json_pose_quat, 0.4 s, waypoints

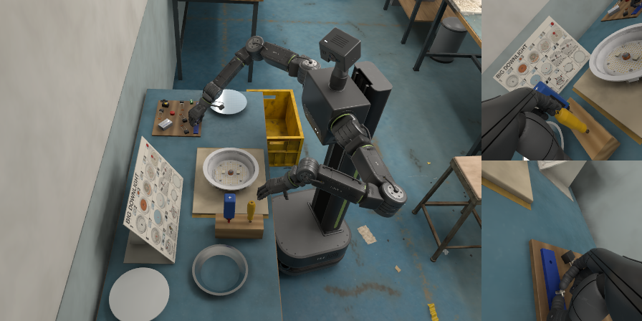R 571 -349 0, 15 -11 -98, 86 51 7, 4, tips 15 27 90, 15 50 92, 6 37 62, -9 34 56, -18 33 50. L 418 332 224, 0 0 -100, -91 42 0, 81, tips 13 10 103, 18 -89 104, 3 -90 105, -11 -90 102, -24 -88 86. Base. Camera 847 1167 1410, -22 -64 -74, -96 28 5
{"right": {"position": [0.571, -0.349, 0.000], "rotation": [0.092, 0.496, 0.864, -0.013], "gripper": 0.004, "thumb": [0.015, 0.027, 0.090], "index": [0.015, 0.050, 0.092], "middle": [0.006, 0.037, 0.062], "ring": [-0.009, 0.034, 0.056], "little": [-0.018, 0.033, 0.050]}, "left": {"position": [0.418, 0.332, 0.224], "rotation": [0.001, 0.536, -0.844, 0.000], "gripper": 0.081, "thumb": [0.013, 0.010, 0.103], "index": [0.018, -0.089, 0.104], "middle": [0.003, -0.090, 0.105], "ring": [-0.011, -0.090, 0.102], "little": [-0.024, -0.088, 0.086]}, "base": [0.000, 0.000, 0.000]}

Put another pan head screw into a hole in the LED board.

{"right": {"position": [0.572, -0.349, -0.001], "gripper": 0.000, "index": [0.016, 0.046, 0.091], "middle": [0.006, 0.037, 0.063]}}
